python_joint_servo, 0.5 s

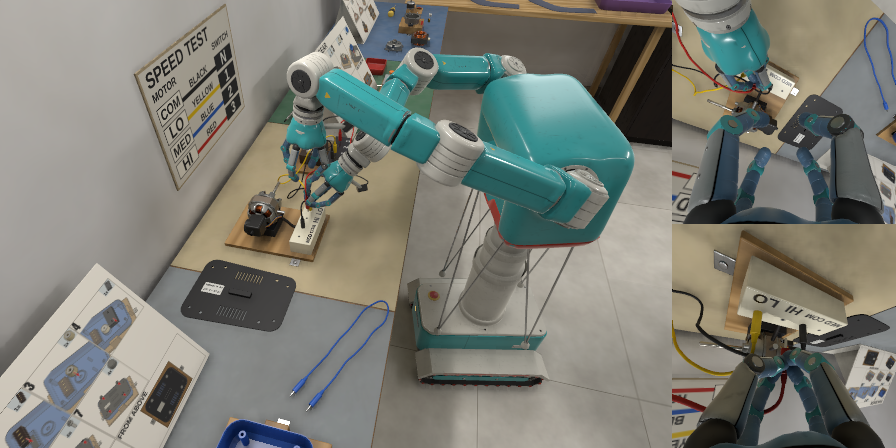R joints 115 8 -95 60 71 -55 27, 618 137 113, 70 20 -69, 25 83 50, 0, tips 0 -1 120, 6 0 123, 0 13 121, -11 0 122. L joints 118 36 -84 38 104 -102 -2, 623 201 262, 12 4 -99, -87 49 -9, 47, tips 0 30 123, 30 0 123, 0 -31 123, -30 0 123. Torso joints 305. Base. Camera 529 920 823, 2 -70 -71, -100 -3 -1
right.servo_j([2.002, 0.138, -1.662, 1.042, 1.236, -0.955, 0.474])
right.gripper.move(0.000)
right.move_thumb(0.000, -0.001, 0.120)
right.move_index(0.006, 0.000, 0.123)
right.move_middle(0.000, 0.013, 0.121)
right.move_ring(-0.011, 0.000, 0.122)
left.servo_j([2.053, 0.623, -1.461, 0.662, 1.812, -1.784, -0.027])
left.gripper.move(0.047)
left.move_thumb(0.000, 0.030, 0.123)
left.move_index(0.030, 0.000, 0.123)
left.move_middle(0.000, -0.031, 0.123)
left.move_ring(-0.030, 0.000, 0.123)
torso.move(0.305)
base.move(0.000, 0.000, 0.000)

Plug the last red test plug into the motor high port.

right.servo_j([1.992, 0.137, -1.669, 1.051, 1.220, -0.948, 0.492])
right.move_thumb(0.000, 0.009, 0.113)
right.move_index(-0.017, 0.000, 0.107)
right.move_middle(0.000, -0.006, 0.109)
right.move_ring(0.009, 0.000, 0.109)
left.move_middle(0.000, -0.031, 0.124)
